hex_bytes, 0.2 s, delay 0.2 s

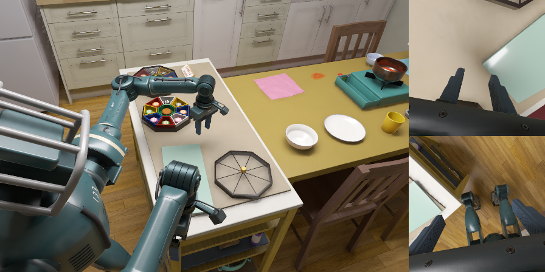R -20 684 368, 0 100 0, -18 0 -98, 110. L 38 840 905, -1 100 0, -70 0 -72, 41. Base. Camera 937, 4 70 72, 100 -5 0

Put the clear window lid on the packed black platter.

800800800800800800000AEF81383B809800811A09800800800
